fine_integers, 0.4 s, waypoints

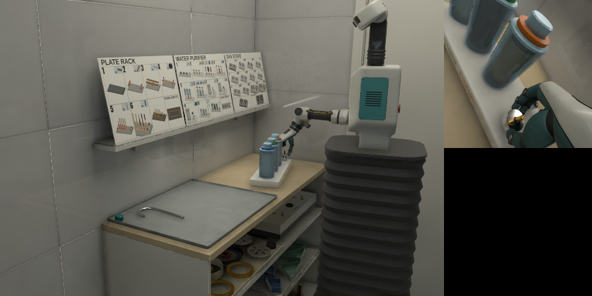R 429 -501 76, -1 -1 -100, 82 57 -1, 30, tips 15 26 124, 24 71 125, 6 71 125, -10 41 57, -21 40 52. Base. Camera -51 1721 654, 35 -91 -24, -93 -36 0
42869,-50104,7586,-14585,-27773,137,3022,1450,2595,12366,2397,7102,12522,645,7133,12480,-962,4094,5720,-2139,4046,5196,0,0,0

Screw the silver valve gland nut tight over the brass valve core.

42774,-49982,7550,-22296,-22126,-84,1456,1735,4220,11979,2264,6085,12301,624,6214,12255,-1062,4174,5658,-2125,4104,5142,-1,-3,-4
